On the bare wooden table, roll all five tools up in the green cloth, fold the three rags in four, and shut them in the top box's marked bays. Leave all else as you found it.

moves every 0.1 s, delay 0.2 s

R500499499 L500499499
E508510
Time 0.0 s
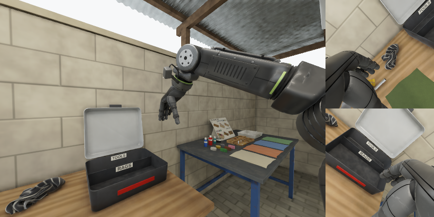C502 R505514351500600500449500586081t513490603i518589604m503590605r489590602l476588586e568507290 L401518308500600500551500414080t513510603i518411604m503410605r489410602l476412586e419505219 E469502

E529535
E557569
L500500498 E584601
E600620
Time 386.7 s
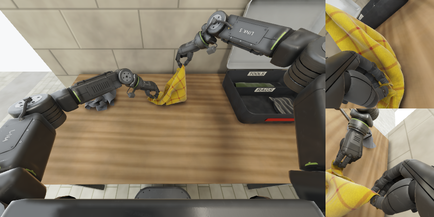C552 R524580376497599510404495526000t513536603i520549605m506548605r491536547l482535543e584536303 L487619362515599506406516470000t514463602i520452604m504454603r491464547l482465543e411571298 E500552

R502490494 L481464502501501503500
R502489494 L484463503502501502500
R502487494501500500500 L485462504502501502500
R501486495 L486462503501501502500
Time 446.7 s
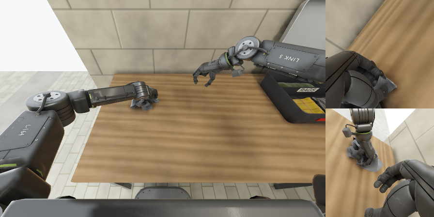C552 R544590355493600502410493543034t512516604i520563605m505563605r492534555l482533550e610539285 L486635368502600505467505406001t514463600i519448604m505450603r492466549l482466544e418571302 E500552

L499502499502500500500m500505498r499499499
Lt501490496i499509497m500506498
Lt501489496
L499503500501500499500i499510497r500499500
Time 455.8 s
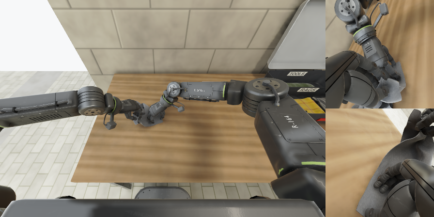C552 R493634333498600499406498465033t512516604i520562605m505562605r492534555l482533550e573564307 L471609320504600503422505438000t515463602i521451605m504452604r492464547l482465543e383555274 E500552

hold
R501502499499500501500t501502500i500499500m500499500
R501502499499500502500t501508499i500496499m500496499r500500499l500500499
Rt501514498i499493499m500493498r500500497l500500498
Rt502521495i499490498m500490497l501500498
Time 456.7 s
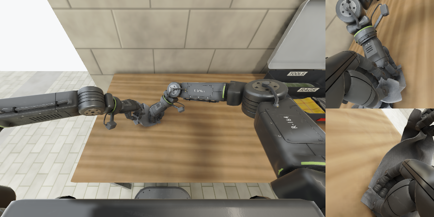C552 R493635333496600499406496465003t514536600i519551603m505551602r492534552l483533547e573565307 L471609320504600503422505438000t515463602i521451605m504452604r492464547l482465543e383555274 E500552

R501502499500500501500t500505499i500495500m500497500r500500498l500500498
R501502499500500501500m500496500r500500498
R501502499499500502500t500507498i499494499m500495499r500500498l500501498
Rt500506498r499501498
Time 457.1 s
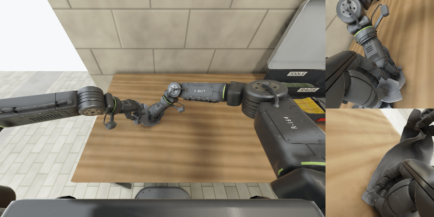C552 R492635334495600499406495465000t514537600i519550604m505548603r492534550l482533545e573565307 L471609320504600503422505438000t515463602i521451605m504452604r492464547l482465543e383555274 E500552

Rt501509497i499493498m500494498
R501503498500500501500i499492498l500501499
R501502498500500501500r500501499
R501502498499500502500t501510496i499491497m499494498
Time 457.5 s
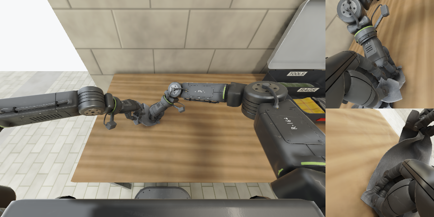C552 R492635334494600498406493465000t514537601i519549604m505547603r491535548l482534543e573566307 L471609320504600503422505438000t515463602i521451605m504452604r492464547l482465543e383555274 E500552

Rt501511496r500501499
R501503499m500493497
hold
Ri498491497m500493497
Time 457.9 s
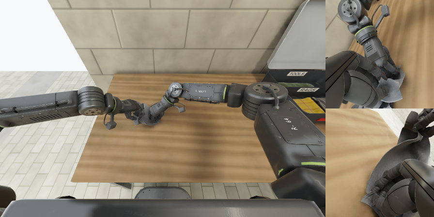C552 R492635333492600497407491466000t513537601i520548605m504546604r492536547l482535543e574567306 L471609320504600503422505438000t515463602i521451605m504452604r492464547l482465543e383555274 E500552

Rt501511495
R501502498
hold
hold
Ri499490497
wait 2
Rt502512495i498491496m499492497
hold
R503500499 L500498500500501500500
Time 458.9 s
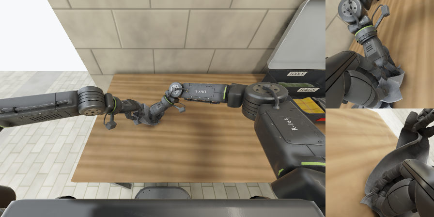C552 R492634333491600497407491466000t513537601i520547605m505546604r492536547l482535543e574567306 L471609320504600503422505438000t515463602i521451605m504452604r492464547l482465543e383555274 E500552

R506494500500502500500 L499497501500503500500
R511486502500504500500 L498494503500505500500
R516476503500506500500t502512495 L497492505501508500500
R519468504500507500500 L498488507501510500500
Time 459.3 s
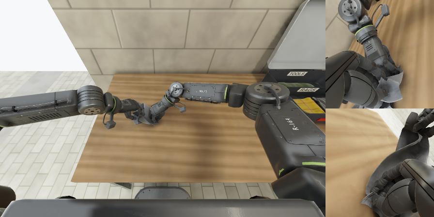C552 R493634333492600497406491466000t513537602i520547605m504545604r492536547l482535543e575567306 L471608320504600503421505439000t515463602i521451605m504452604r492464547l482465543e383555274 E500552

R519464504500509500500i498490496 L499486509501510500500
R517462504500510500500 L500484513501510500500e504490507
R516461505500511500500t502513494 L500483516500510500500
R514460505500511500500 L500482519500510500500
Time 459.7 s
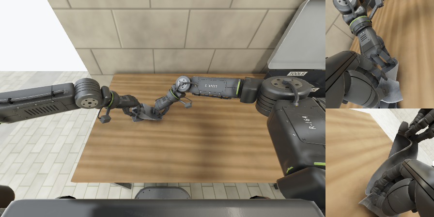C552 R499624335491600498404491475000t513537602i520547605m504545604r492536547l482535543e581561305 L470605323505600503415505447000t515463602i521451605m504452604r492464547l482465543e383553274 E500552

R513460505500512500500 L500481521500509499500
R512460505500511500500 L501479522501508499500
R513461506500511500500 L501478523501507499500
R513462507500510500500 L502477523501507499500
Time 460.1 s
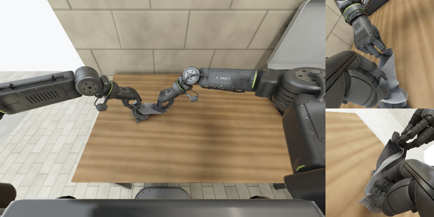C552 R503612337491600499401491487000t513537602i520547605m504545604r492536547l482535543e588553303 L469600329505600502410506457000t515463602i521451605m504452604r492464547l482465543e385551277 E500552

R513463510500509500500 L503476523501506499500
R513464513501508500500 L505475524502506500500
R513464516501508500500 L508474525502505500500
R514465518502507500500 L511473525503505500500
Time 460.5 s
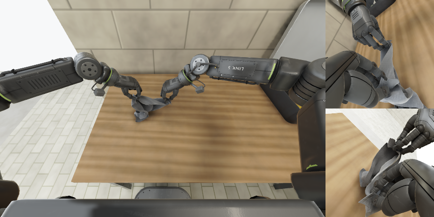C552 R507600340491600500400491498000t513537602i520547605m504545604r492536547l482535543e592545300 L470593337507600503407507464000t515463602i521451605m504452604r492464547l482465543e388550281 E500552

R514466520503507500500 L513472525503504500500e519488519
R513466521504507500500 L514471525504504500500
R511466521504506500500 L513470524504503501500
R510465521504506500500 L512470523504503501500
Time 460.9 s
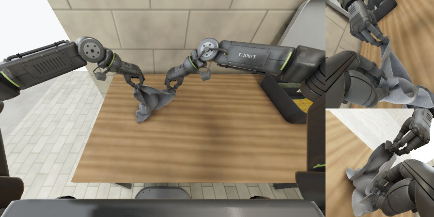C552 R511589346491600503401491506000t513537602i520547605m504545604r492536547l482535543e594540298 L473584345507600505405508469000t515463602i521451605m504452604r492464547l482465543e393547287 E500552

R509465520504506499500 L511470521504502501500
R509464519504506499500 L509469520504502500500
R508464518504505499500 L508469519505502500500
R507464517504505500500 L507468518505502500500
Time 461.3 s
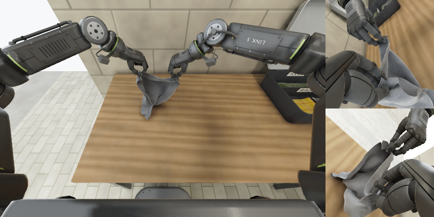C552 R514578354492599508401491512000t513537602i520547605m504545604r492536547l482535543e594535297 L477575353506599509404508473000t515463602i521451605m504452604r492464547l482465543e399543292 E500552

R506463517505505500500 L507468518505502500500
R506463517505505500500 L506466517505502500500
R505462517505504500500 L506467517505501501500e520485509
R504466515505504500500 L505468514505501501500e518483506
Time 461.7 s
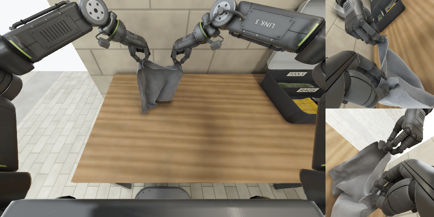C552 R517567360493599513402491518000t513537602i520547605m504545604r492536547l482535543e592530297 L479565360506599513403509476000t515463602i521451605m504452604r492464547l482465543e405540296 E500552

R503472512504503500500 L504474511505501501500
R502480507503502500500 L503481507
hold
hold
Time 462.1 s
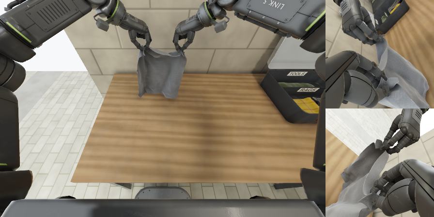C552 R518556365494598518403490521000t513537602i520547605m504545604r492536547l482535543e589526297 L481555365506598518403510477000t515463602i521451605m504452604r492464547l482465543e410534298 E500552

hold
hold
hold
hold
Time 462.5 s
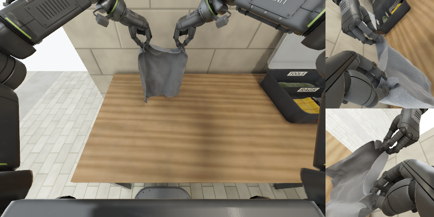C552 R518554366494598519403490521000t513537602i520547605m504545604r492536547l482535543e588525297 L481553366505598519403510478000t515463602i521451605m504452604r492464547l482465543e412533298 E500552

L499499498
hold
hold
hold
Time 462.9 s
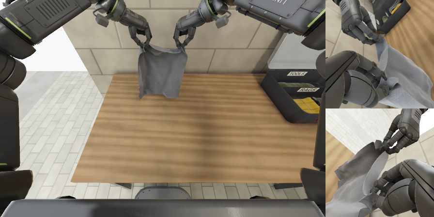C552 R518554366494598519403490521000t513537602i520547605m504545604r492536547l482535543e588525297 L481553366505598519403510478000t515463602i521451605m504452604r492464547l482465543e412533298 E500552

hold
hold
hold
hold
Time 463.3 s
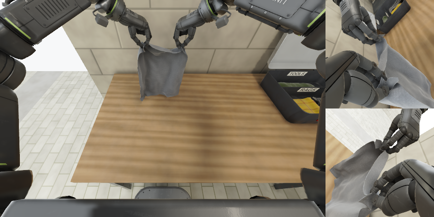C552 R518554366494598519403490521000t513537602i520547605m504545604r492536547l482535543e588525297 L481553366505598519403510478000t515463602i521451605m504452604r492464547l482465543e411533298 E500552

hold
hold
hold
hold
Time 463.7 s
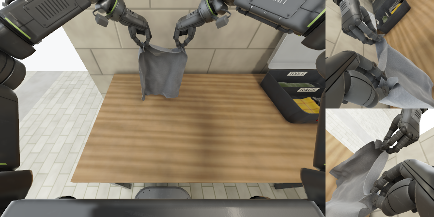C552 R518554366494598519403490521000t513537602i520547605m504545604r492536547l482535543e588525297 L481553366505598519403510478000t515463602i521451605m504452604r492464547l482465543e411533298 E500552

hold
hold
hold
hold
